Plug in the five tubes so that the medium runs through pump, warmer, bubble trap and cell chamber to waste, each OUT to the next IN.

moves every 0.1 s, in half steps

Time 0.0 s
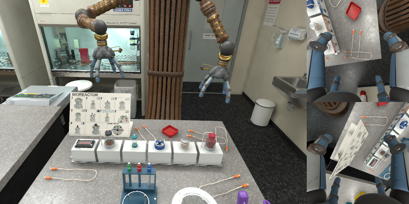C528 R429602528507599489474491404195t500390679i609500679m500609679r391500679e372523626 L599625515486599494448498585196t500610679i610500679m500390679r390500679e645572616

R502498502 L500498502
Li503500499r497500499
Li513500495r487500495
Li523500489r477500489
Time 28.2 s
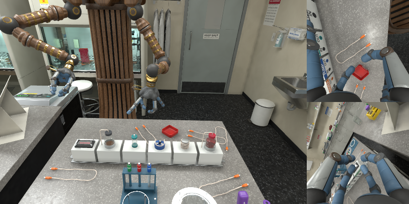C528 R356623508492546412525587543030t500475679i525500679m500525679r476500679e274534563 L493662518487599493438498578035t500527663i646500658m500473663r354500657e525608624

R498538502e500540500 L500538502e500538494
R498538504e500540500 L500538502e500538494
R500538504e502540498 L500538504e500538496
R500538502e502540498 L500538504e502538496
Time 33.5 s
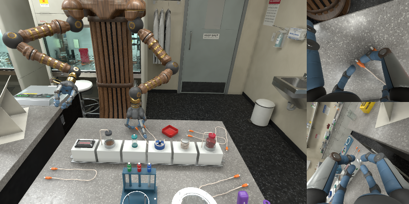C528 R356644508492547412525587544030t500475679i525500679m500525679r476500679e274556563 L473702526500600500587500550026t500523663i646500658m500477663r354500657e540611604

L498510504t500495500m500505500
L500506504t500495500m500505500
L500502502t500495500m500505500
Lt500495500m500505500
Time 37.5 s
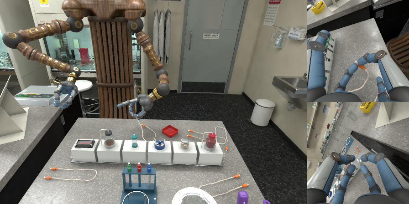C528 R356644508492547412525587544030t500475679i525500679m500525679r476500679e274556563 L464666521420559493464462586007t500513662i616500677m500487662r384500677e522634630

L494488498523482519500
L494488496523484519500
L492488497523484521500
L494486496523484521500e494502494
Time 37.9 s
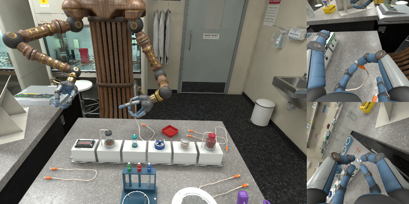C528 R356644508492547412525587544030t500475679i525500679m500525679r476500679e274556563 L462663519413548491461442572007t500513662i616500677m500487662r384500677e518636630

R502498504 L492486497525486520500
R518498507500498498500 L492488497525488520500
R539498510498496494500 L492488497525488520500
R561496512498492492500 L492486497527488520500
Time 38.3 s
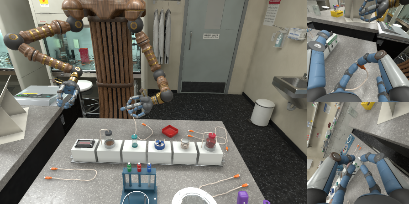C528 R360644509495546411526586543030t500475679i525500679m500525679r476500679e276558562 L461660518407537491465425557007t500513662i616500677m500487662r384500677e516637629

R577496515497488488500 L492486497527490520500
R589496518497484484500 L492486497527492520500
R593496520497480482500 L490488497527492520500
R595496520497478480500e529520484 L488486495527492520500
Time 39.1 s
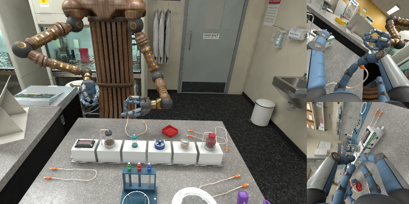C528 R402643516533539414536580549030t500475679i525500679m500525679r476500679e289569556 L456654515401510491489402515007t500513662i616500677m500487662r384500677e512638625

R595498518499474478500 L488484493529498520500e501496486
R595498520499476480500 L486484493527498520500
R593496518501478480500 L486482495525500518500
R587496517501480484500e537520488 L486482495523500517500
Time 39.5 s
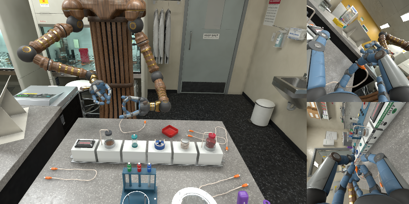C528 R427642521554531422539573556030t500475679i525500679m500525679r476500679e296576554 L453649513401496491505401490007t500513662i616500677m500487662r384500677e511638623

R577498515499484486500e541516485 L486484495519500513500
R565498514499488490500e539518490 L490488497515500509500
R551498509500492494500e532514492 L492490497510500507500
R540502500
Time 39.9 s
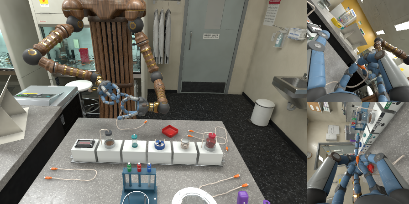C528 R441642523562528426539571559030t500475679i525500679m500525679r476500679e305580552 L451647511401490490512403480007t500513662i616500677m500487662r384500677e510638622

R533506488500498498500 L496496502500500502500
R529508482
R527508486
R519506489
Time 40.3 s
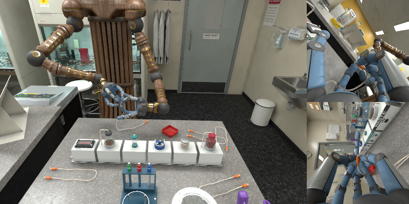C528 R447644519562527426539571559030t500475679i525500679m500525679r476500679e311582550 L451647511401489490513403480007t500513662i616500677m500487662r384500677e510638621

R512504493
R504500498
R500498502
hold
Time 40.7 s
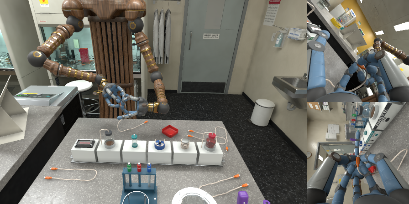C528 R449645518562527427539571559030t500475679i525500679m500525679r476500679e313583550 L451647512401489490513403480007t500513662i616500677m500487662r384500677e510638621

hold
hold
hold
hold
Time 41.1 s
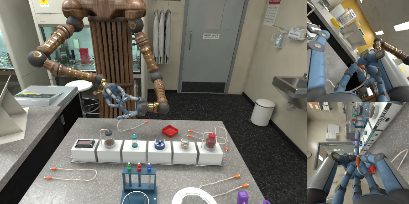C528 R449645518562527427539571559030t500475679i525500679m500525679r476500679e313583550 L451647512401489490513403480007t500513662i616500677m500487662r384500677e510638621

R496498500
L496496502
hold
hold
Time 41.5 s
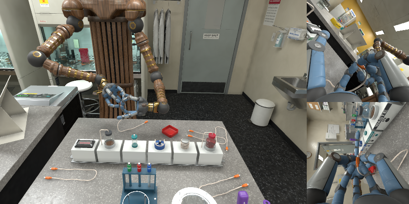C528 R449645518562527427539571559030t500475679i525500679m500525679r476500679e313582550 L450647511401489490513403480007t500513662i616500677m500487662r384500677e510638621

hold
hold
hold
R498498504m500499500
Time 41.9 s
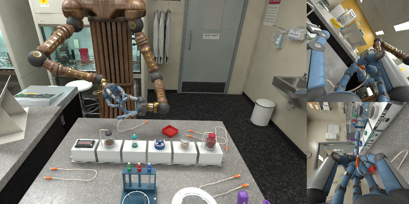C528 R449645518562527427539571559030t500475679i525500679m500525679r476500679e313582550 L450647511401489490513403480007t500513662i616500677m500487662r384500677e510638621

R498496504502502500500t500504500i495500500m500495500r505500500
R500496504504502502500m500495500
R500496504504502502500t500504500i495500500m500494500r505500500 Lt500491493i499500500m499512491
Rt500504500i495500500m500494500r505500500
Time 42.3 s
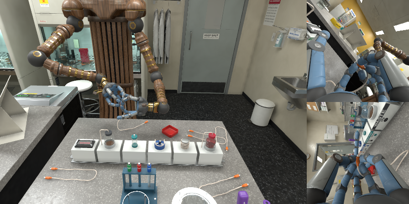C528 R449644518561530426539569560020t500479679i520500679m500520679r480500679e313582549 L450647511401489490513403480007t500513662i615500677m500487662r384500677e510638621

R498498504t500504500i495500500m500494500r505500500
Rt500504501i494500500m500494500r505500500
Rt500504500i494500499m500494499r506500499
Rt500505500i494500500m500493499r506500500
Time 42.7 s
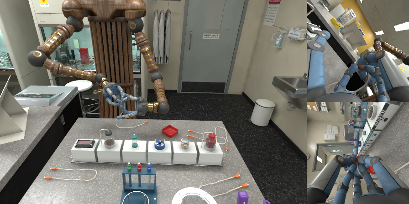C528 R449645519561530426539569560010t500484679i515500679m500514680r485500679e314582549 L450647511401489490513403480007t500513662i615500677m500487662r384500677e510638621

Rt500506500i499500500m500499499r501500500
Rt500503498i495500497m500494497r505500497
Rt500508496i488500494m500487494r512500494
Rt500511493i482500490m500480490r518500490
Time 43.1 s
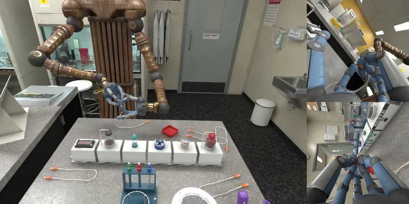C528 R449645519561530426539569560008t500486679i514500679m500514680r486499679e314582549 L450647511401489490513403480007t500513662i615500677m500487662r384500677e510638621

Rt500513493i481500489m500479488r519501489 Lt500493494m499511492
Rt500513492i480500488m500478487r520501488 Lt500497498m500505497
Rr520501488 Lt500501500m500499500
hold
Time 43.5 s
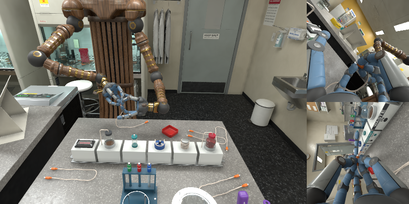C528 R449645519561530426539569560006t500487679i513500679m501512680r487499679e314582550 L451647511401489490513403480008t500513662i615500677m500486663r384500677e510638621

Lt500502500m500498500
Lt500503500m500497500
Lt500506500i504500498m500495500r496500498
L498500502t500511500i517500491m500490500r484500492
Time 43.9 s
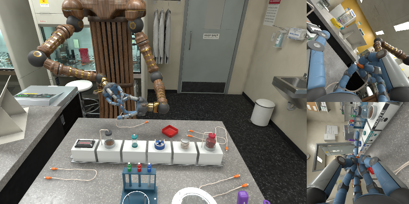C528 R449645519561530426539569560006t500487679i513500679m501512680r487499679e314582549 L450647511401489490513403480016t500518662i617500676m500482662r383500676e510638621

Lt500511500i521500489m500489500r483500491
Lt500507501i517500490r483500490
Li515500489r486500490
Li510500492r488500491
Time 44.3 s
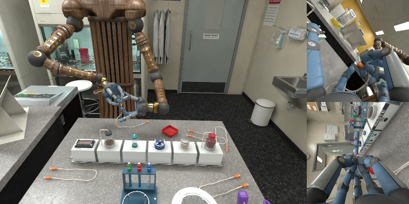C528 R449645519561530426539569560006t500487679i513500679m501512680r487499679e314582549 L451647511401489490513403480035t500527663i639500663m500473662r361500664e510638621

Li508500493r491500493
hold
Li502500498
L520500505r498500498
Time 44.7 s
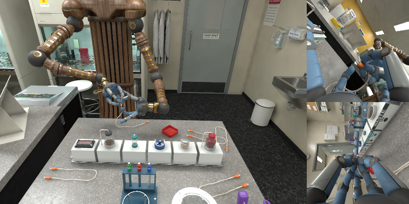C528 R449645519561530426539569560006t500487679i513500679m501512680r487499679e314582549 L451647511401489490513403480035t500527663i645500658m500472662r355500659e510638621

L549502507
L571506510498498496500i501500500
L579508509494498492500e538480496
R488506497500502504500 L569506508485496487500e538482500
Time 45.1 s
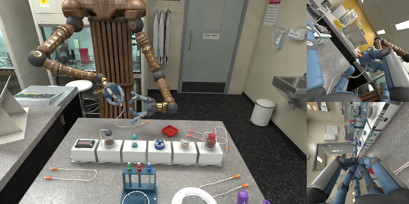C528 R449645519561530426539569560006t500487679i513500679m501512680r487499679e314582549 L467649513401493489509402484035t500527663i647500657m500472662r354500657e515636622

R473518490497502510500 L551504507479494479500
R461528484493502518500 L534504506476494473500
R453536483490502525500 L530502504476494471500
R451536481490504529500e511472485 L530502504476494471500
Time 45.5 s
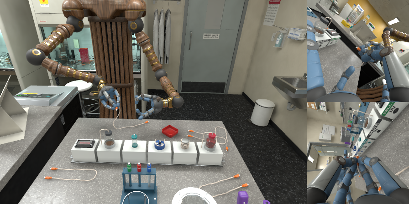C528 R440652514554534423529578555006t500487679i513500679m501512680r487499679e313579548 L476651513402510484490401502035t500527663i646500657m500472662r354500657e520635626

R453536481490504533500 L528504504474494474500
R459534483490502535500 L526504504476496473500
R461532484490502535500 L524504502476498471500
R459530485492504535500 L524504502476500469500e521490511
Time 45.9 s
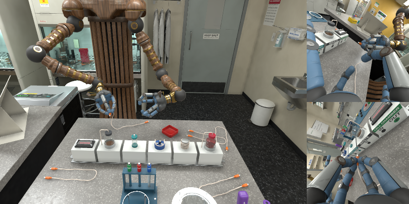C528 R431660510543541420508587548005t500487679i513500679m501512680r488499679e317573545 L482653513406527478469407520035t500527663i646500657m500472662r354500657e521634630

R461530484494504534500e517490491 L522504503478500471500e521490511
R463528484494502534500e506504500 L522504503478502471500
R463528486494500534500e506500498 L518504503478504469500
R463528486496500536500e510502497 L520504503478504469500
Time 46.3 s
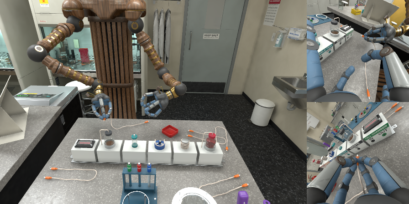C528 R422667506531547417485588544005t500487679i513500679m501512680r488499679e319572544 L488655513414543473449421536035t500527663i646500657m500472662r354500657e525633633

R463528484496500536500e504514504 L520504503480504471500
R463528484498500534500e500516506 L520506501480504471500
R463530484498500534500e500518506 L518506501480506469500
R463530484498500534500e510508499 L520506503482508469500
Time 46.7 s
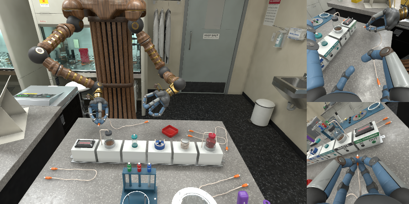C528 R414674502518552416461582542005t500487679i513500679m501512680r488499679e319575545 L493657513424558469435441549035t500527663i646500657m500472662r354500657e527632636

R461532482500498536500e512506499 L520506501484508469500
R460534476502498536500e506512504 L522506501484510467500
R460536472502498534500e500522508 L520508501484512467500
R460540464504498532500e501526510 L520508501484510469500
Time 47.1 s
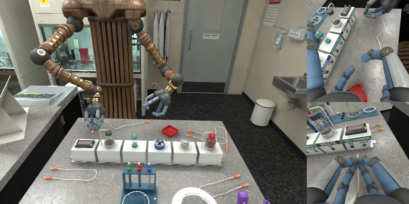C528 R406681497507555417442570542005t500487679i513500679m501512680r488499679e320578546 L498659513436569467429462559035t500527663i646500657m500472662r354500657e531630638

R461542456504498532500e503526510 L520508501486512469500
R469538452503498522500e499532514 L522508501488512469500
R479532453501498510500e501526512 L524510501488512469500
R488524461500500504500e508514505 L522508501490512471500
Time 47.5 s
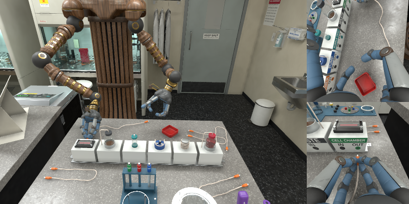C528 R399691485498557418430558542005t500487679i513500679m501512680r488499679e320584548 L505662512452581465429489570035t500527663i646500657m500472662r354500657e535627640

R494514470 L520508501492512472500
R499506484 L518506501495510478500
R500500496 L514504501495508484500
L508502501497504490500
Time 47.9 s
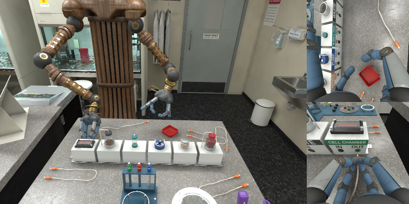C528 R399693481498558418430557542005t500487679i513500679m501512680r488499679e322585548 L509664512462585464434502575035t500527663i646500657m500472662r354500657e538624640

hold
hold
hold
hold
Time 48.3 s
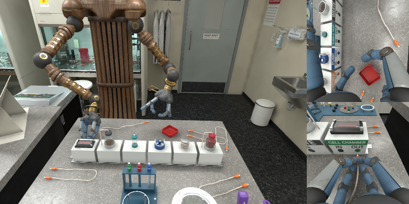C528 R399693481498558418430557542005t500487679i513500679m501512680r488499679e322585548 L509664512463586465434502575035t500527663i646500657m500472662r354500657e538624640

hold
R498498500
R498500494494500498500e502518508
R499500488488502499500e503534516
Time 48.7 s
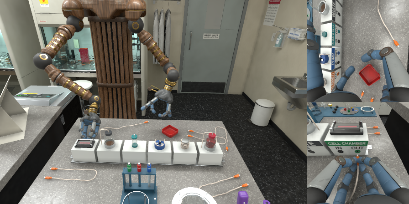C528 R399693480498556417430558542005t500487679i513500679m501512680r488499679e321586549 L509664512463586465434502575035t500527663i646500657m500472662r354500657e538624640

R499500490486502501500e505536518
R498498492488500501500e503528514
R498498494e502516508
R497498490
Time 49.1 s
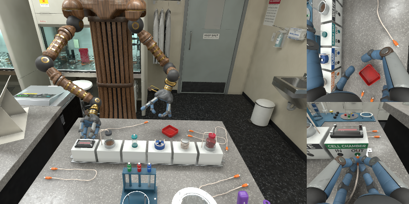C528 R399693478497550413430561538005t500487679i513500679m501512680r488499679e321591552 L509664512463586465434502575035t500527663i646500657m500472662r354500657e538624640

R497498488
R497498490
R496496492
R496496492
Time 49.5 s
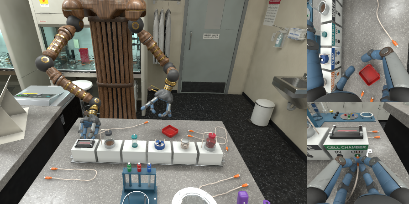C528 R399693477497550413430561538005t500487679i512500679m501512680r487499679e322591552 L509664512463586465434502575035t500527663i646500657m500472662r354500657e538624640

hold
hold
R495496488t500515492i477500486m499475485r523501486
R495496484498502500500t500516491i476500485m499475484r524501485
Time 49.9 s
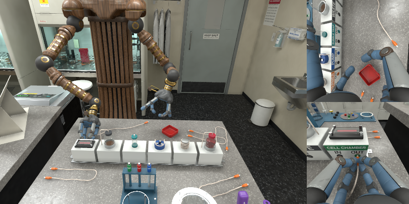C528 R399693476497550414430561538005t500488679i512500679m501512680r487499679e322591552 L509664512463586465434502575035t500527663i646500657m500472662r354500657e538624639

R495494482
R495494482
hold
hold
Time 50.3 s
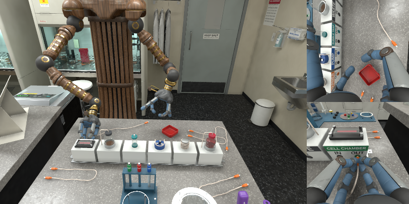C528 R399693476497550414430561538005t500488678i512501679m500513680r487500679e322591552 L509664512463586465434502575035t500527663i646500657m500472662r354500657e538624639

R493494478t500517489i473499482m500470480r528500482
R495494476t500519488i471499480m500468478r530500480
R495492476t500519487i470499479m500467477r531500479
hold
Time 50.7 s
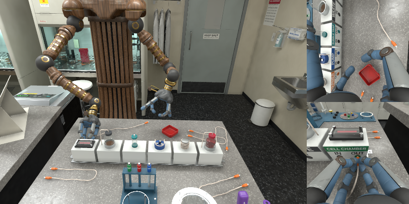C528 R399692475497551414430561538004t500489678i511501679m500513680r487500679e322591551 L509664512463586464434502575035t500527663i646500657m500472662r354500657e538624639

hold
R492494474
R492492470t500522485i466499474m500462472r536500474
Rt500523484i465499473m500461470r537500472
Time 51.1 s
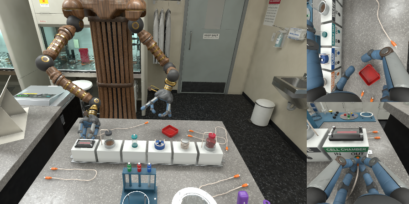C528 R399692474497551414430561538004t500490678i511501678m500513680r487500679e322590551 L509664512463586464434502575035t500527663i646500657m500472662r354500657e538624639

hold
hold
L498498502
Rt500524483i463499471m500459468r540500470
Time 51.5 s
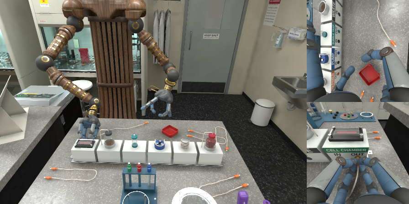C528 R399692474497551414430561538003t500490677i510501678m500513680r487500679e322590551 L509664512463586465434502575035t500527663i646500657m500472662r354500657e538624639

R494492474t500525482i462499469m500457466r541500468
R494492472t500526481i461499468m500457465r542500467
R492492472
R492492474
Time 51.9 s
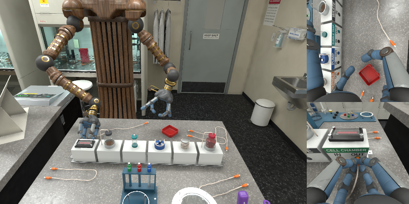C528 R399692474497551414430561539003t500490677i510501678m500513680r487500679e322590551 L509664512463586464434502575035t500527663i646500657m500472662r354500657e538624639

R493496486
R496500498
R498500506
R499500512
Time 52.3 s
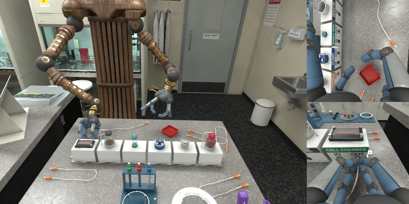C528 R399692474496550413431561538003t500490677i510501678m500512680r487499679e322591551 L509665511463586465434502575035t500527663i646500657m500472662r354500657e538624639

R499500512
hold
hold
Rt500522484i465500471m497460467r539504468
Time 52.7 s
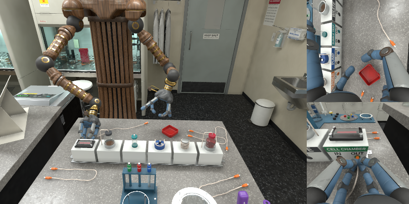C528 R399692475496549413431561537000t500493675i508500677m503510679r489496679e322591552 L509664512463586464434502575035t500527663i646500657m500472662r354500657e538624640

Ri464500470r540504467
R500502506t500496503i503500502m497499500r500504500
Rt500499503
Rt500498502
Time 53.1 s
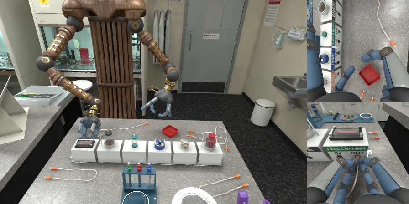C528 R399692476496549413431561538003t500490679i513500680m502513681r485497681e322591552 L509664512463586465434502575035t500527663i646500657m500472662r354500657e538624640

Rt500509495i482500490m497479488r521503488
Rt500507495i484499491m498482490r519502490
Rt500506496i486500492m498484491r517502491
Ri486500492m498483491r517502491
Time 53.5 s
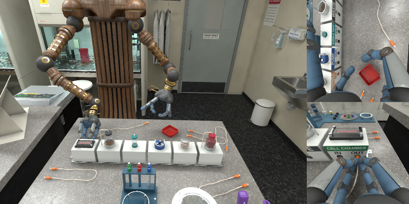C528 R399693476496549413431561538001t500491678i511500679m502512680r486497680e322592552 L509664512463586465434502575035t500527663i646500657m500472662r354500657e538624640

Rt500507496i484500491m498482490r518503490
Rt500508495i483500490m498481489r520503489
Rt500509495i482500490m498480488r521503488
Rt500510494i481500489m498479487r522503487
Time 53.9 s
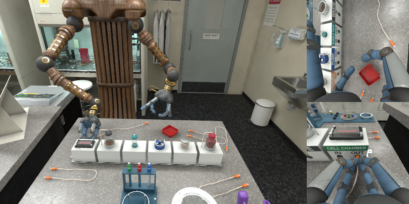C528 R399693476496549413431561538001t500491678i511500679m502511680r487497680e322592552 L509664512463586465434502575035t500527663i646500657m500472662r354500657e538624640

Ri480500488m498477486r523503486
Rt500511494i479500487r524503486
Rt500512493i478500486m498475485r525503485
Rt500512492i477500485m498474484r526503484
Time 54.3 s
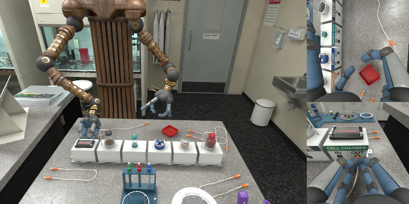C528 R399693476496549413431561538000t500491678i511500679m502511681r487497681e322592552 L509664512463586465434502575035t500527663i646500657m500472662r354500657e538624640

Rt500512492i476500485m498474483r526503483 L498498504
Rt500507494i484500488m498482487r519503487 L491506517502502496500
Rt500495499i499500495m498499494r503503494 L482514533505504492500
Rt500486501i512500499m498512498r490503498 L473522548511506483500
